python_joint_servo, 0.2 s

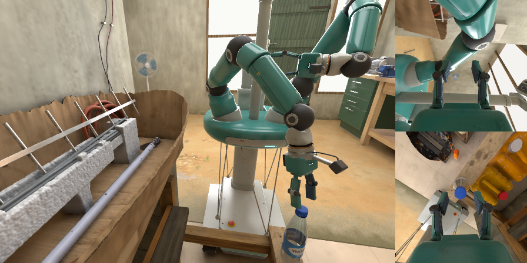R joints -27 65 79 -27 33 8, 563 95 741, 20 17 -97, 64 -77 -1, 56. L joints 0 12 131 68 83 -47, 314 10 1090, -23 -97 1, 3 0 100, 48. Torso joints 462. Camera 1027 -123 1117, -91 -16 -37, -17 98 -1
right.servo_j([-0.472, 1.130, 1.387, -0.463, 0.574, 0.132])
right.gripper.move(0.056)
left.servo_j([-0.001, 0.210, 2.278, 1.181, 1.448, -0.819])
left.gripper.move(0.048)
torso.move(0.462)

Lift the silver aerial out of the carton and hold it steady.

right.servo_j([-0.475, 1.122, 1.388, -0.457, 0.583, 0.127])
left.servo_j([-0.001, 0.210, 2.278, 1.181, 1.447, -0.818])
